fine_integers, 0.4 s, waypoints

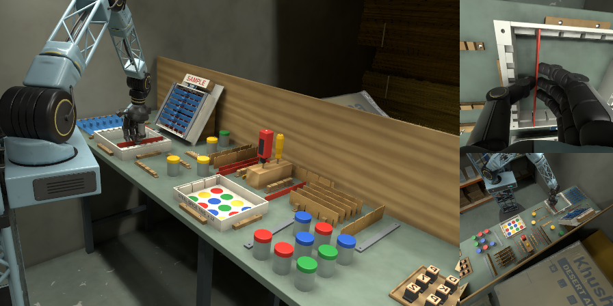R 467 611 63, -6 10 -99, -20 97 11, 0, tips 0 -12 175, 30 10 178, 0 10 178, -30 10 178. Base. Camera 17 -1020 672, 47 80 -37, 87 -48 6
46670,61103,6254,3201,-30728,-1581,0,0,-1172,17541,3034,950,17770,0,952,17772,-3034,952,17770,0,0,0

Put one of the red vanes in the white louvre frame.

46491,61088,5129,3247,-30954,-1690,0,0,84,16956,3034,342,17518,0,344,17519,-3034,345,17519,1,0,0
